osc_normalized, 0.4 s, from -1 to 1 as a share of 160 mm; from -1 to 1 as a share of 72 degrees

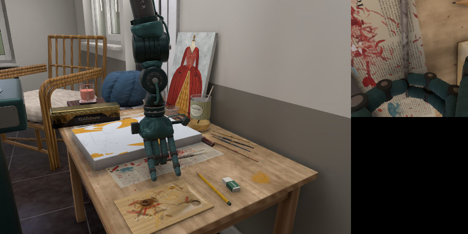R 462 -181 25, -1 -9 -100, -17 -98 9, 0, tips 0 -13 129, 35 87 141, 12 5 131, -12 5 131, -35 87 141. Camera 157 -775 388, 50 81 -31, 85 -52 1

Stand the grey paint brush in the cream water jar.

[0.220, 0.184, 0.399, -0.057, -0.112, 0.328, 1.00, 0.000, 0.000, 0.000, 0.000, 0.000, 0.000, 0.000, 0.000, 0.000, 0.000, 0.000, 0.000, 0.000, 0.000, 0.000]
